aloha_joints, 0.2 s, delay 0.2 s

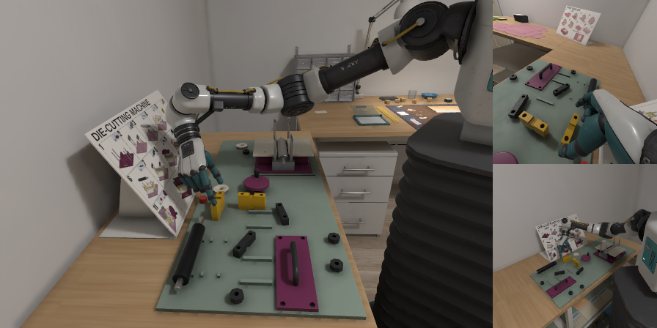R joints 24 57 69 96 -95 -43, 408 -482 81, -27 33 -91, 77 64 0, 57, tips 15 -2 124, 15 96 126, 7 43 74, -10 41 66, -21 39 60. Torso joints 347. Base. Camera 796 20 455, -63 -64 -44, -70 72 -4
[0.423, 0.997, 1.204, 1.671, -1.656, -0.753, 0.59, 0.015, -0.002, 0.124, 0.015, 0.096, 0.126, 0.007, 0.043, 0.074, -0.010, 0.041, 0.066, -0.021, 0.039, 0.060, 0.347, 0.000, 0.000, 0.000]

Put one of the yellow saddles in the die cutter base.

[0.364, 0.999, 1.213, 1.674, -1.563, -0.727, 0.59, 0.015, -0.002, 0.124, 0.015, 0.096, 0.126, 0.006, 0.043, 0.074, -0.010, 0.040, 0.065, -0.021, 0.039, 0.059, 0.347, 0.000, 0.000, 0.000]
